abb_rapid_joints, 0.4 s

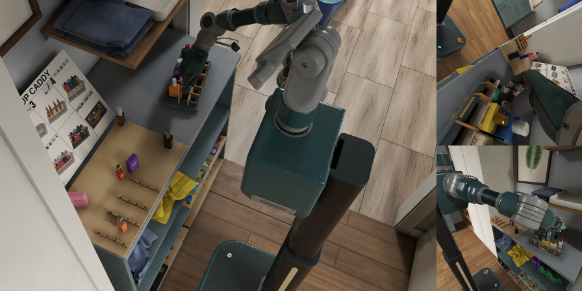R joints 56 77 -88 77 141 -54 -135, 455 -403 91, 36 5 -93, -13 99 0, 17, tips 15 29 124, 24 61 125, 6 62 126, -10 43 56, -22 42 51. Torso joints 869. Base. Camera 42 571 1321, 15 -52 -84, -93 -36 6
MoveAbsJ [55.6,76.7,-88.4,77.1,140.8,-54.1,-134.7], vmax, fine, tool0;
g_MoveTo 17.1;
Set_thumb [14.7,29.4,124.4];
Set_index [23.6,61.0,124.8];
Set_middle [5.9,62.0,126.1];
Set_ring [-10.3,42.9,56.0];
Set_little [-22.0,41.9,51.0];
Set_torso [868.6];
Set_base [0.0,0.0,0.0];

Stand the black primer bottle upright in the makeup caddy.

MoveAbsJ [56.3,77.5,-88.0,78.1,140.1,-54.6,-133.5], vmax, fine, tool0;
g_MoveTo 22.9;
Set_thumb [14.7,26.4,124.4];
Set_index [23.6,65.1,125.7];
Set_middle [5.9,66.4,126.0];
Set_ring [-10.3,41.9,58.0];
Set_little [-22.0,41.9,52.9];
Set_base [0.0,0.2,0.0];
